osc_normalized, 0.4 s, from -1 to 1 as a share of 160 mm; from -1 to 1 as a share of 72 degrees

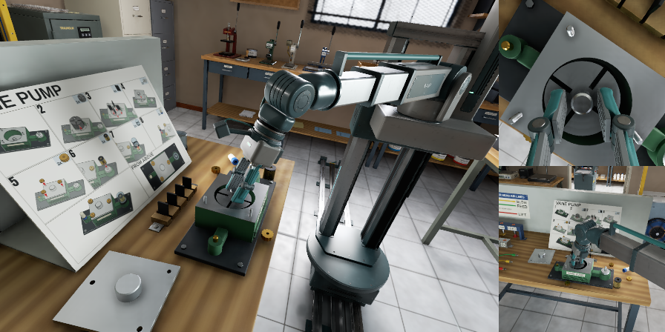R 656 -497 85, 21 -29 -93, -81 -58 0, 31. Base. Camera 1087 -390 411, -85 -17 -51, -26 96 12

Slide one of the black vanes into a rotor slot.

[-0.007, -0.062, 0.163, 0.006, 0.002, -0.053, 0.36, 0.000, 0.000, 0.000]
